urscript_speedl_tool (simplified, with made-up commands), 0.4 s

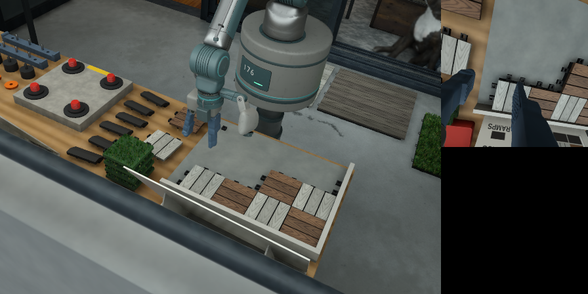R 40 793 865, 8 100 -4, 87 -9 -48, 66. Base. Camera 919, 6 68 73, 100 -8 0

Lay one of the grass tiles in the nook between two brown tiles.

speedl(in_tool([-0.095, -0.211, -0.048, 0.00, 0.00, -0.02]), a=5)
rq_move(69)
set_base([0.000, 0.000, 0.000])
